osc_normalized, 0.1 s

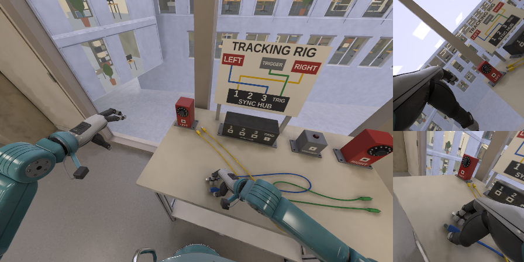R 348 -72 24, -4 37 -93, 99 10 -1, 28, tips 15 25 124, 23 69 125, 6 68 125. L 468 287 218, 56 -10 -82, -76 32 -56, 96, tips 15 12 123, 21 -106 124, 4 -106 125. Base. Head 0 46. Camera 130 0 571, 70 0 -72, 0 -100 0

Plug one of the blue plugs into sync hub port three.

[-0.002, 0.002, -0.012, 0.000, 0.000, 0.000, 0.41, 0.000, 0.000, 0.000, 0.000, 0.000, 0.000, 0.000, 0.000, 0.000, 0.000, 0.000, 0.000, 0.000, 0.000, 0.000, -1.00, 0.000, 0.000, 0.000, 0.000, 0.000, 0.000, 0.000, 0.000, 0.000, 0.000, 0.000, 0.000, 0.000, 0.000]
